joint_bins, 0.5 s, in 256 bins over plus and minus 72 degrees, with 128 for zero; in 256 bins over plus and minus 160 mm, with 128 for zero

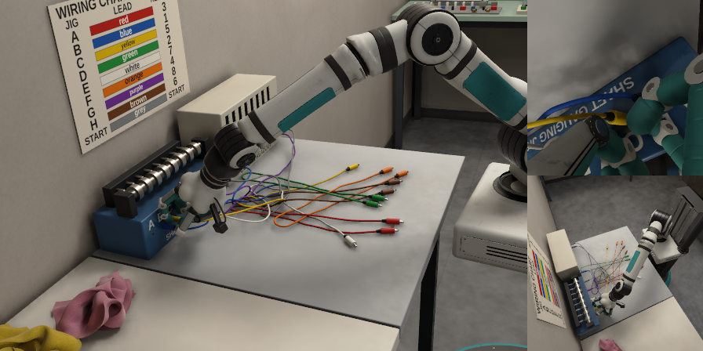R joints -41 38 82 -41 33 64, 688 421 50, 63 7 -78, 77 8 63, 38, tips 0 28 100, 26 -8 108, 19 18 141, -20 18 138, -26 -9 108. Torso joints 544. Camera -69 1227 666, 50 -75 -43, -85 -52 -8

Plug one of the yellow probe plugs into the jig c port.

128 128 128 128 128 128 75 128 128 128 128 128 128 128 132 129 136 126 130 128 128 128 128
